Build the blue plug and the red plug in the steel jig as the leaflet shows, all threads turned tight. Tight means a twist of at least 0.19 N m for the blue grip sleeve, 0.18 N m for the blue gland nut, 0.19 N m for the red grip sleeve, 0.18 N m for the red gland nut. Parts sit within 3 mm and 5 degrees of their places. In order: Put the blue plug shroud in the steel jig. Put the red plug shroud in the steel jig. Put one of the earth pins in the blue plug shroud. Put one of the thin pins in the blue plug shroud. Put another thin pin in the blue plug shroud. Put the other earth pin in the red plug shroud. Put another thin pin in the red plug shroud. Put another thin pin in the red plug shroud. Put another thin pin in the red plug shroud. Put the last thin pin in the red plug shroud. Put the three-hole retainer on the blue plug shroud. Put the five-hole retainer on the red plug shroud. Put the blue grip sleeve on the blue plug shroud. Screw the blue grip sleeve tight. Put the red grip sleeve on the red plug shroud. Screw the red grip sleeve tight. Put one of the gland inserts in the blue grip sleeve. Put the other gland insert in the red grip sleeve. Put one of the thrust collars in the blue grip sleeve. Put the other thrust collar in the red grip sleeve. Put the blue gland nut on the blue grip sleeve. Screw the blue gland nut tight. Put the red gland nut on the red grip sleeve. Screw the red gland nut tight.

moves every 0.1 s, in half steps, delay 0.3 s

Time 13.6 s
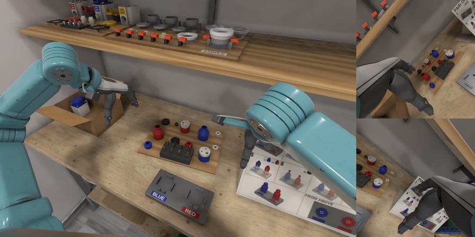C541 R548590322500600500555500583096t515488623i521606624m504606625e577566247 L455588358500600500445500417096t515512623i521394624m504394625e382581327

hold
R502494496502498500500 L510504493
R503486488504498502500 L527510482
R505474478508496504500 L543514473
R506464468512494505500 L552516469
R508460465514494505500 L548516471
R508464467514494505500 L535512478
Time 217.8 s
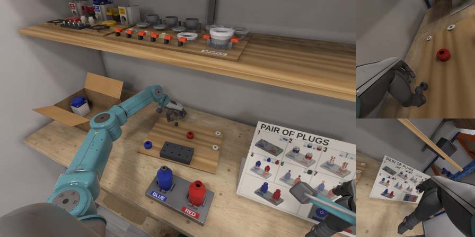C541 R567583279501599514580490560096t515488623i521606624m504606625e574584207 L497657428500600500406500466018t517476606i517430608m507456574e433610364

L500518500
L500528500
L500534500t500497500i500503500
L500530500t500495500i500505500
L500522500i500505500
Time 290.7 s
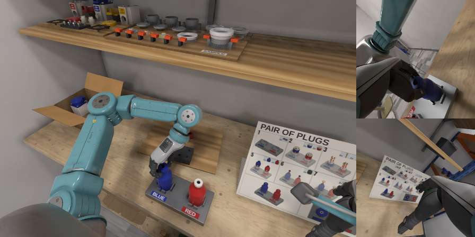C541 R566583279501599514580490560096t515488623i521606624m504606625e574584208 L487633336501600500576500565031t514476624i523430625m504431625e440588362

hold
L500500500500512500500
L500500500501522502500
L500500500501526502500
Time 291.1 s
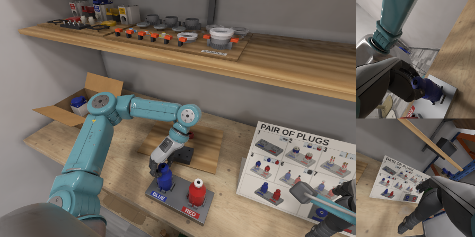C541 R567583279501599514580490560096t515488623i521606624m504606625e574584207 L487633335501600500576500565031t514476624i523430625m504431625e440588362

L498500501500528500500
L498500501498530501500e514492497
L500500500500496500500m501510496
hold
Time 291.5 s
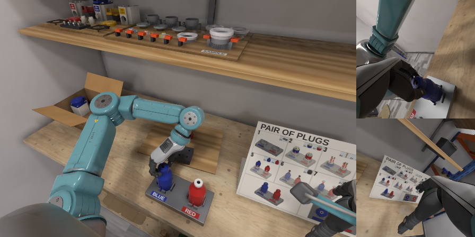C541 R567583279501599514580490560096t515488623i521606624m504606625e574584207 L487633335500600500586500552030t518477624i522430625m504432625e443588362

hold
hold
hold
L498500501t499470490i498520494m500509497
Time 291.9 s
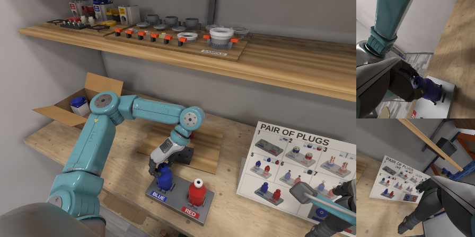C541 R567583279501599514580490560096t515488623i521606624m504606625e574584207 L487633335501600500584499554031t516477624i522430625m504432625e443588362

Lt499488497i499508498m500503499
Lt500501500i500499500m500499500
Li501499500
Lt500501500i501498500m500498500
L500498500t500501500i500498500m500498500
L500480500t500505500i500495500m500495500
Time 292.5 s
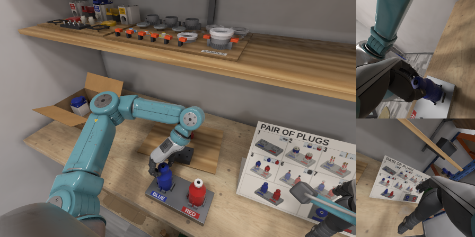C541 R567583279501599514580490560096t515488623i521606624m504606625e574584207 L487633335500600500585500553034t517479624i522428625m504431625e443588362

L502460504500498500500t499507500i499493500m500493500e499478494
L511456526500480500500i499496500e495466489
L522464554500460500500t499501500i499499500m500497500e495468489
L530484574500446500500t499502500i500498500m500496500e497484495
